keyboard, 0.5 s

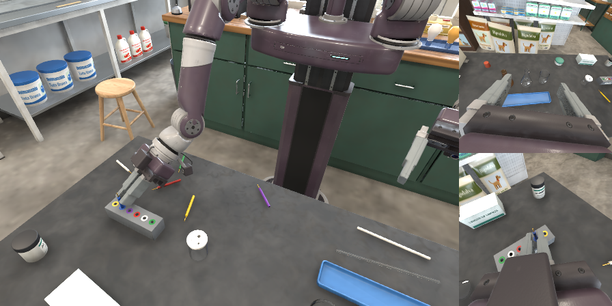R -235 481 407, -63 58 -51, -63 0 78, 12. L 317 293 265, -54 49 -68, -77 4 64, 94. Camera 542, 1 65 76, 100 -1 0

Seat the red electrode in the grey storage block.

R> d22 r23 w20 l2
